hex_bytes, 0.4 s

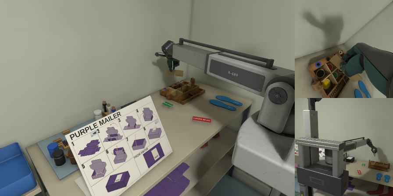R 168 467 1331, 7 100 3, 37 -6 93, 0, tips 17 44 118, 22 59 122, 4 58 121, -9 31 79, -18 32 71. Base. Camera 675, -1 46 89, 100 2 0

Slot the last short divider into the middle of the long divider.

7D2825806806806800FFF8008008008008008008008008008008008008008008007F14787FD
